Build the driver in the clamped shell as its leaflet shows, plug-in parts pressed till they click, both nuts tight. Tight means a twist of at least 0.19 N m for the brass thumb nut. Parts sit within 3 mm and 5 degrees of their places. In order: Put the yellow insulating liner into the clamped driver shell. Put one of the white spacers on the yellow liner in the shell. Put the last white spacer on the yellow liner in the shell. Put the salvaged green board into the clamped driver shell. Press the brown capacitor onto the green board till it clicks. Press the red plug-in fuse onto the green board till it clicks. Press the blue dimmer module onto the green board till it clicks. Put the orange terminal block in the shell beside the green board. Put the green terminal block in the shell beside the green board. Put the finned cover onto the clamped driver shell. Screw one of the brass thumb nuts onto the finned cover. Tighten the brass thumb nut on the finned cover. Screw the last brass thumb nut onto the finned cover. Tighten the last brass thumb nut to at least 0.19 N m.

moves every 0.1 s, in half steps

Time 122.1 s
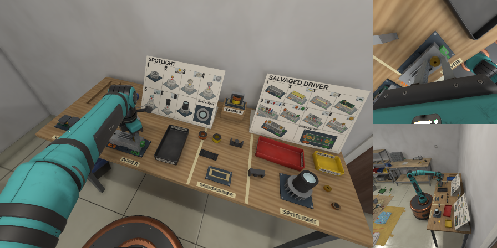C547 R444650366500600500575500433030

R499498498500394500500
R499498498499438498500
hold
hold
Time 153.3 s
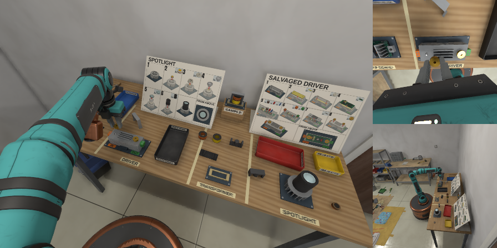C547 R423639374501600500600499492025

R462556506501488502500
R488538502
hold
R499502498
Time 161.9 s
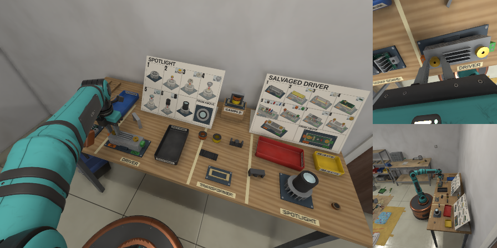C547 R418650374500600501598501479030

R499498498499440498500
hold
R501498497
hold
R501498497500502500470
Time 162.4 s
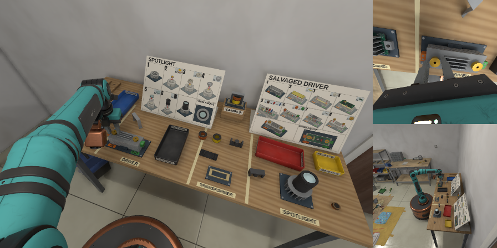C547 R418650375500600500600500505030

hold
hold
hold
hold
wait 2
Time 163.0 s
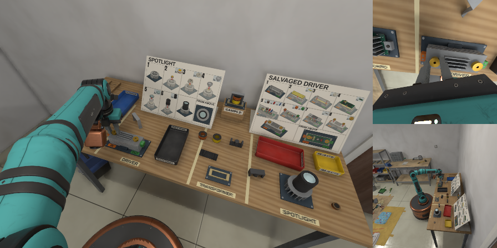C547 R418650375500600500600500505024

R499498498500528500500
R499498498500570500500
R499498498500610500500
R499498498500628500500
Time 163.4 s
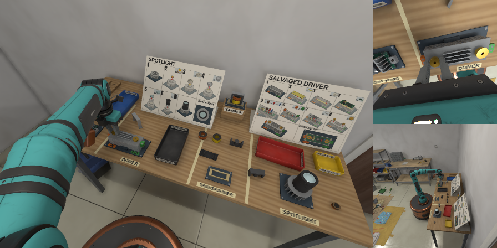C547 R418650375500600500592500462024

R499498498500632500500
R501498497500632500500
R501498497500630500500
R501498497502630499500
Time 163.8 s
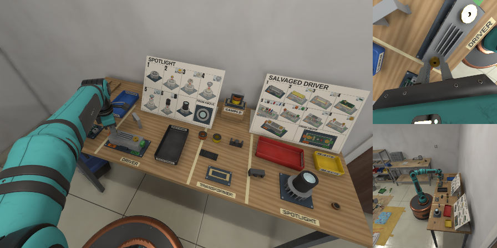C547 R418650375500600500537499407024

R501498497502632499500
R501498497502632499500
R501498497502632499500
R501498497502632499500
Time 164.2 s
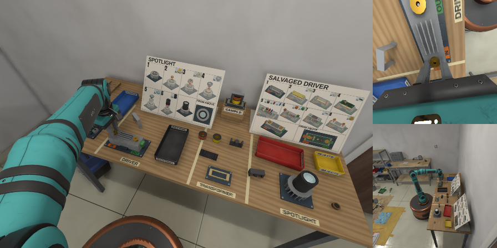C547 R418650375500600500458500409024

R501498497502632499500
R501498497502632499500
R501498497502630499500
R501498497502632499500
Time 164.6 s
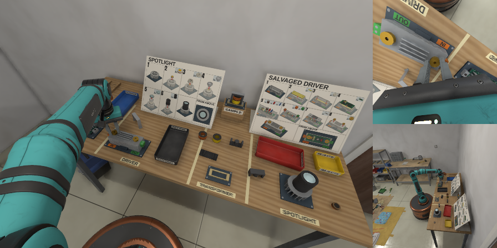C547 R418650375500600500405500468024

R501498496500632500500
R501498496500632500500
R499498496499630498500
R499498496499630498500
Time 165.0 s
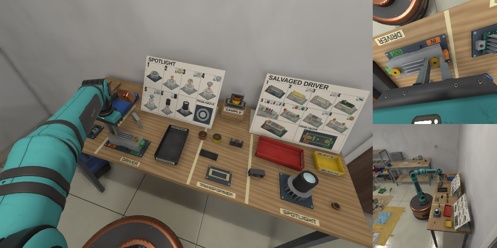C547 R418650375500600500411500546024

R499498496500632500500
R499498496500632500500
R499498498500632500500
R499498498498632501500
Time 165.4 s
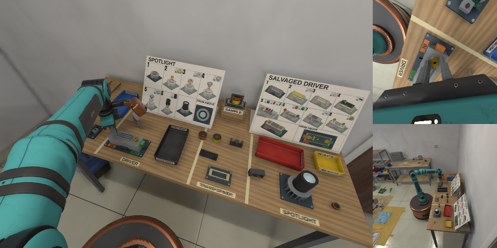C547 R418650375500600501472499596024

R499498498498632501500
R499498498500632500500
R499498498500630500500
R499498498500630500500
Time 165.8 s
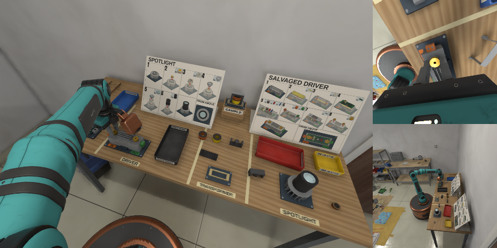C547 R418650375500600500550499587024

R499498498500632500500
R499498498501618502500
R499498498501578502500
R499498498501536502510
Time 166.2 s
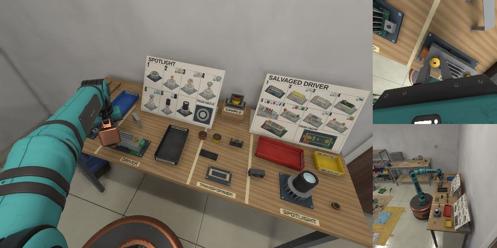C547 R418650375500600500592499540028

R499496498500508500506
hold
hold
R501498497500486500500
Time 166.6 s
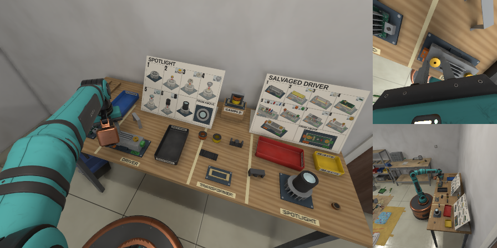C547 R418650375501600500592499539030

R501498497500446500500
R501498497500404500500
R499498496500374500500
R499498496500366500500
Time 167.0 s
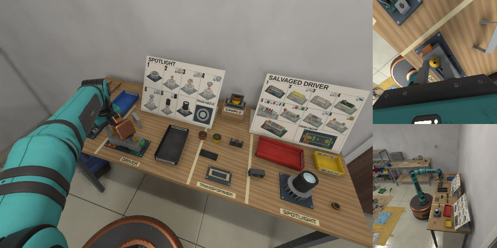C547 R418650375500600500557500582030

R499498496500366500500
R501496497500366500500
R501496497500368500500
R501496497500366500500
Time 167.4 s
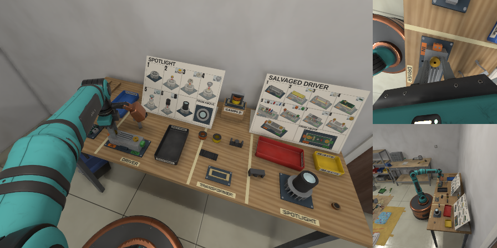C547 R418650375500600499478501598030

R499498498502368499500
R499498498502366499500
R499498498503368501500
R501498497501366502500
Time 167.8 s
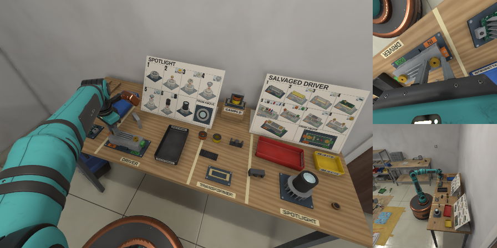C547 R418650375500600500414500551030

R501498497501368502500
R501496497500366500500
R501496497500368500500
R501496497500366500500
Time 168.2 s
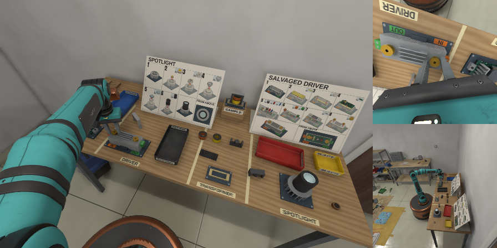C547 R418650375501600500404500472030

R501498497501368502500
R499498498501366502500
R499498498501368502500
R499498498500366500500
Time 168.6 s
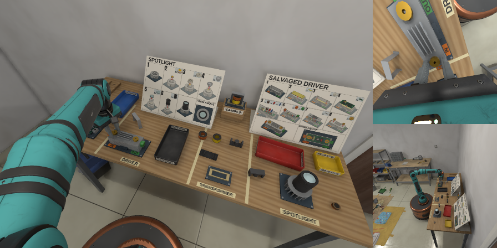C547 R418650375500600500455500411030

R501498497500368500500
R501498497500366500500
R501496497500368500500
R499496498500366500500
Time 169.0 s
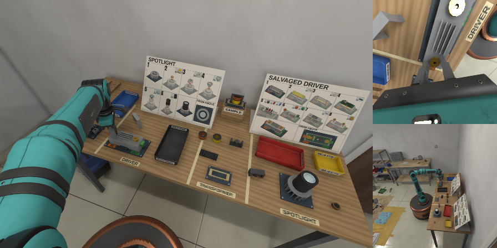C547 R418650375500600501534501406030

R499496498500368500500
R499498498497366499500
R501498497499368498500
R499498498499368498500
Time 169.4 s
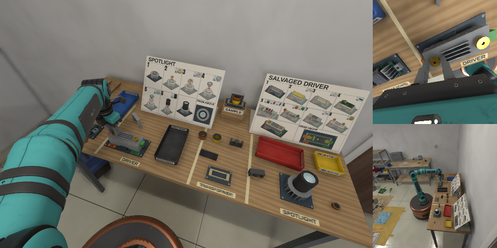C547 R418650375500600500592500460030

R501498497500396500500
R499498498500438500500
hold
hold
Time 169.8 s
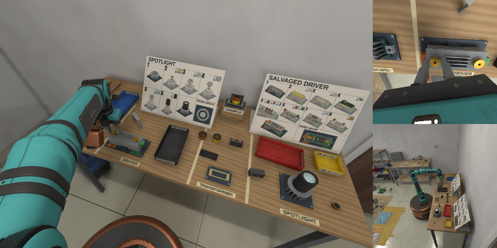C547 R418650375500600500600500497030

hold
R501498497500502500470
hold
hold
hold
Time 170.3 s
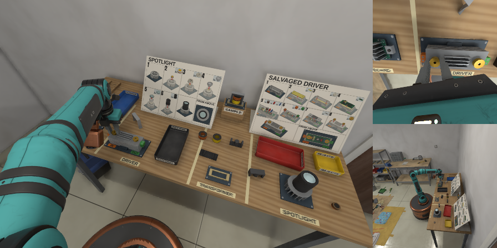C547 R418650375500600500600500496025

R499498496500510500500
R499498496500550500500
R499498496500592500500
R501498496500624500500
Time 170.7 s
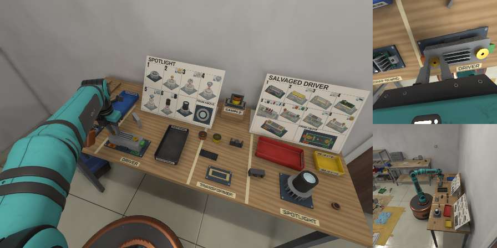C547 R418650375500600500593500463024

R501498496500632500500
R499498498500634500500
R499498498501634502500
R499498498501634502500
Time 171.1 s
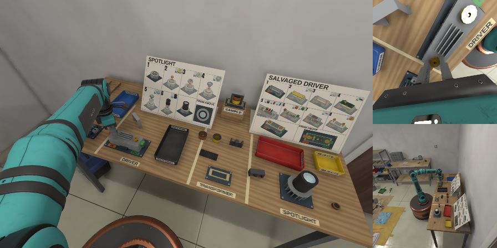C547 R418650375501600500536500407024

R499498498501634502500
R499498498501634502500
R499498498502634499500
R499498498502634499500
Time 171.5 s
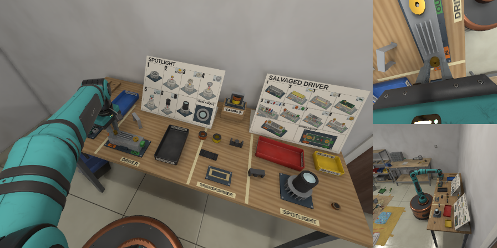C547 R418650375500600499457500410024

R499498498502632499500
R499498498502632499500
R499498498502632499500
R499498498502634499500
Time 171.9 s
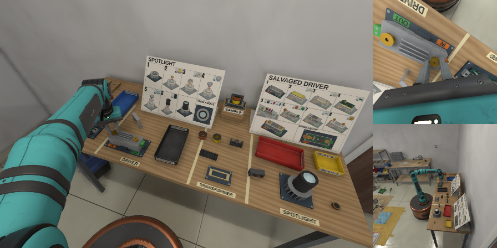C547 R418650375500600500405500470024

R499498498502634499500
R499498498502634499500
R499498498500634500500
R499498498500634500500
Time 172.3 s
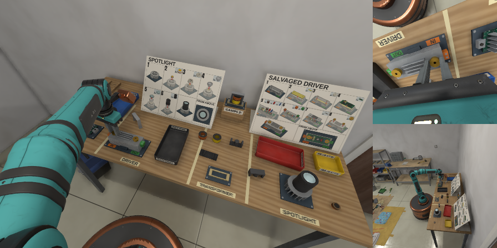C547 R418650375500600500413500549024

R499498498500632500500
R499498498500632500500
R499498498500632500500
R499498498500634500500
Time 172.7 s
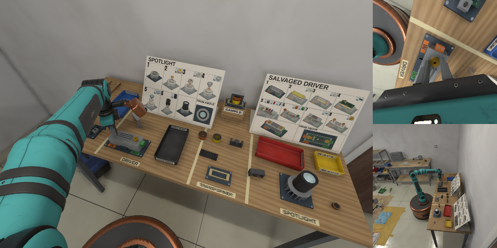C547 R418650375500600500476500597024

R501498497500634500500
R501498497500634500500
R501498497500634500500
R499498498500632500500
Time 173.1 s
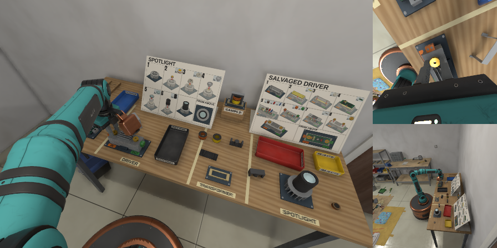C547 R418650375500600500555499584024

R499498498500632500500
R499498498500608500500
R499498498501566502500
R501498497501526502510
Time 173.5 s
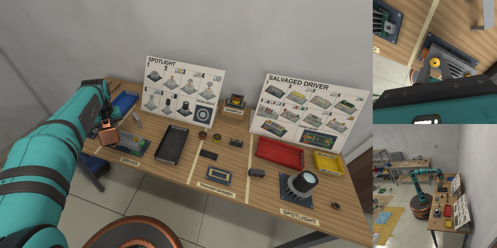C547 R418650375501600500592499539025

R501498497501504502506
hold
hold
R499496496500476500500
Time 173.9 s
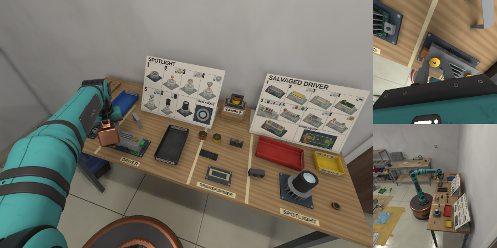C547 R419650375500600500592500539030

R499496496500434500500
R499496498500394500500
R499498498500372500500
R499498498500368500500
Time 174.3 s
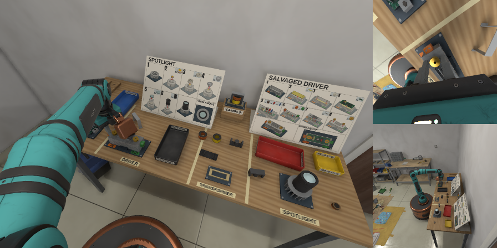C547 R418650375500600500552500585030

R501498497502368499500
R501496497502368499500
R501496497502368499500
R499498498502368499500
